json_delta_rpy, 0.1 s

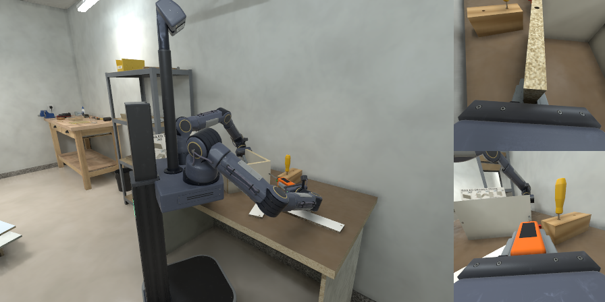R 538 -127 82, 8 100 -1, 100 -8 1, 42. L 560 300 68, -3 -77 -64, -100 4 0, 17. Base. Camera -227 -1040 597, 40 87 -27, 91 -42 -1

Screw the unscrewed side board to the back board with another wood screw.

{"right": {"position": {"x": 0.0, "y": 1.7, "z": 0.0}, "grip": 0.29}, "left": {"position": {"x": 0.3, "y": 0.1, "z": -0.3}, "grip": 0.00}}
